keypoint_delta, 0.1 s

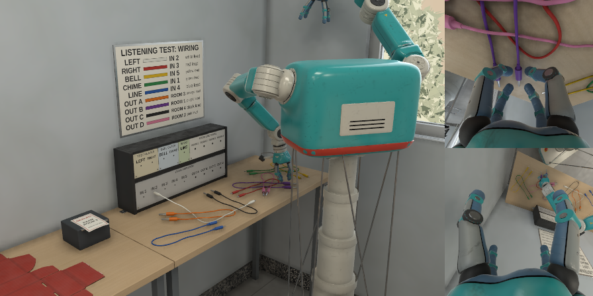R 403 -3 1953, -13 98 12, -91 -7 -40, 126, tips 0 -73 123, 72 0 123, 0 72 123, -72 0 123. L 278 686 1820, 19 98 -1, -65 13 75, 32, tips 0 22 124, 22 0 123, 0 -23 123, -23 0 123. Base. Camera 1485, 0 29 96, 100 1 0

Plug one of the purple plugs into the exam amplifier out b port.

R500500500 L501517497496501506503501500t500500500i500500500m500500500r500500500 B500500500
